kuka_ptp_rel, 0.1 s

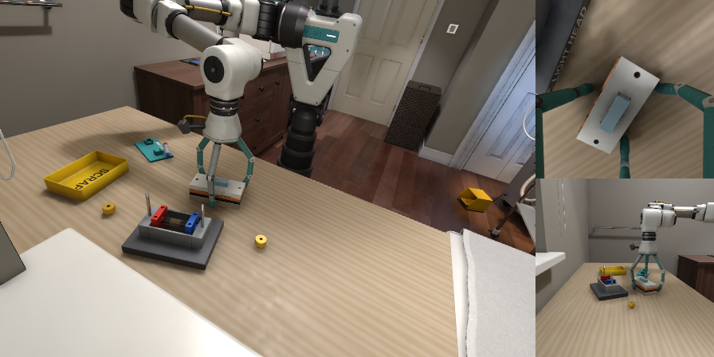R joints 103 36 -105 116 89 -78 -112, 549 -83 799, 0 0 -100, -98 -21 0, 105, tips 0 -59 200, 50 30 199, -51 29 199. Torso joints 257. Base. Camera 1042 172 1214, -80 -22 -55, -35 93 14

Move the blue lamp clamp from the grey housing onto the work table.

PTP_REL {A1 1.33, A2 0.14, A3 1.10, A4 0.04, A5 1.83, A6 -1.22, A7 -0.06}
GRIP(96.1)
SET_thumb({thumb_x 0.0, thumb_y 3.9, thumb_z 0.0})
SET_index({index_x -3.4, index_y -2.5, index_z 0.0})
SET_middle({middle_x 4.0, middle_y -1.9, middle_z 0.0})
